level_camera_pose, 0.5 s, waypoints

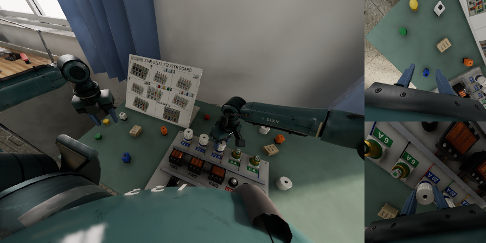R 165 494 324, 0 100 0, -89 0 -46, 38. L -292 379 357, 2 100 1, 96 -2 27, 52. Base. Head 25 47. Camera 550, 0 73 68, 100 0 0
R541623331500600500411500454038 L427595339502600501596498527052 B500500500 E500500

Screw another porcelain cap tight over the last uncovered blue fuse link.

R541623331500600500404500527000
